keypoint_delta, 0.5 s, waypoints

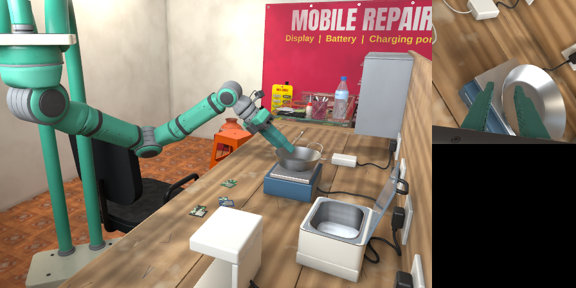R 246 374 1073, 73 68 -8, 29 -41 -86, 36. Camera 487, 0 32 95, 100 0 0

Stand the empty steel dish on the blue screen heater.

R459434504
